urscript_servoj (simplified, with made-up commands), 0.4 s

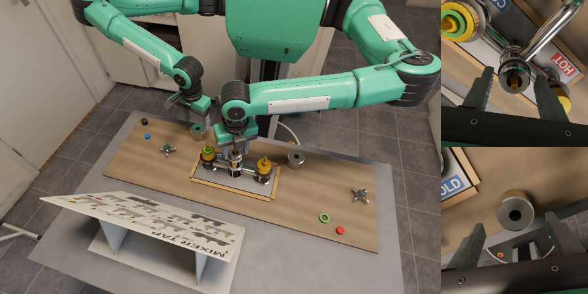R joints 106 44 -115 124 -89 72 92, 465 -176 88, 0 0 -100, -25 -97 0, 75. L joints 96 17 -98 91 -85 84 -74, 583 -2 128, 0 0 -100, -53 85 0, 50. Torso joints 659. Base. Camera 993 107 730, -56 -21 -80, -30 95 -4
right: servoj([1.8433, 0.7673, -2.0081, 2.1627, -1.5512, 1.2573, 1.6080])
right: rq_move(82)
left: servoj([1.6708, 0.2940, -1.7021, 1.5946, -1.4767, 1.4664, -1.2928])
left: rq_move(138)
set_torso([0.659])
set_base([0.000, 0.000, 0.0000])

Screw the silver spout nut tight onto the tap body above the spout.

left: servoj([1.6892, 0.2927, -1.7264, 1.5984, -1.4663, 1.4444, -0.3565])
set_base([0.000, 0.000, 0.0001])
